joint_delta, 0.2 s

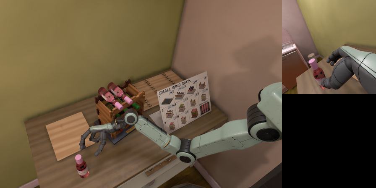R joints -54 26 94 37 -69 25, 332 648 148, -56 54 -63, 66 75 5, 60, tips 19 17 148, 31 96 150, 8 96 150, -13 48 80. Torso joints 632. Base. Camera -182 585 1012, 68 -24 -70, -28 -96 6

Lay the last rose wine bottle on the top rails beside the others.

R512477497540540533501t500500500i500500500m500500500r500500500 B500500500
